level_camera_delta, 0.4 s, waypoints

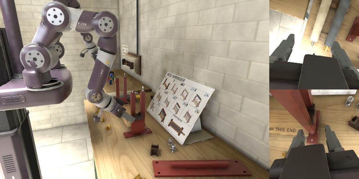R -32 380 748, 62 68 39, 54 0 -84, 52. L -257 213 1244, 25 92 30, 46 16 -87, 94. Base. Camera 499, 0 30 95, 100 1 0

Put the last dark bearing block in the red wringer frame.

R518526468502442501500 L500499500500500500500 B500500500
